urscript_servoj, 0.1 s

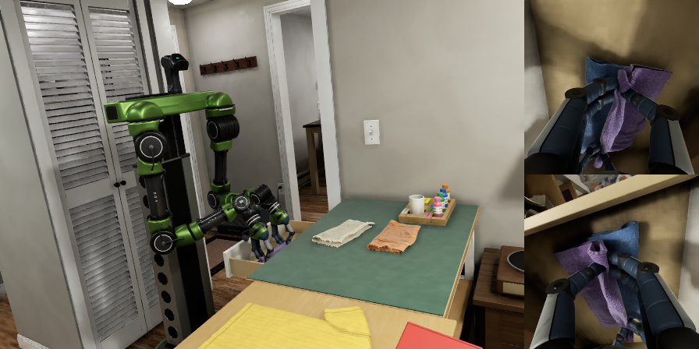R joints -48 -9 118 -35 -84 -126, 368 4 743, 6 0 -100, -98 18 -6, 0, tips 0 -17 143, 12 -1 145, -12 2 145. L joints -17 -24 131 -18 -68 -154, 365 172 744, 5 0 -100, 99 13 5, 3, tips 0 20 144, 12 1 145, -12 0 145. Torso joints 516. Base. Camera 1272 -1256 1437, -55 81 -22, 83 54 -12
servoj([-0.8306, -0.1558, 2.0626, -0.6130, -1.4663, -2.1982]) # right
rq_move(255) # right
set_thumb([0.000, -0.017, 0.143]) # right
set_index([0.012, -0.001, 0.145]) # right
set_middle([-0.012, 0.002, 0.145]) # right
servoj([-0.3009, -0.4199, 2.2799, -0.3157, -1.1836, -2.6926]) # left
rq_move(250) # left
set_thumb([0.000, 0.020, 0.144]) # left
set_index([0.012, 0.001, 0.145]) # left
set_middle([-0.012, 0.000, 0.145]) # left
set_torso([0.516])
set_base([0.000, 0.000, 0.0000])

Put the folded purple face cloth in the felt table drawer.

servoj([-0.8322, -0.1613, 2.0632, -0.6135, -1.4647, -2.1940]) # right
set_thumb([0.000, 0.001, 0.136]) # right
set_index([0.012, -0.014, 0.138]) # right
set_middle([-0.012, -0.012, 0.138]) # right
servoj([-0.3052, -0.4241, 2.2790, -0.3190, -1.1813, -2.6866]) # left
rq_move(255) # left
set_thumb([0.000, 0.003, 0.137]) # left
set_index([0.012, 0.015, 0.138]) # left
set_middle([-0.012, 0.012, 0.138]) # left
set_base([0.000, 0.000, 0.0002])
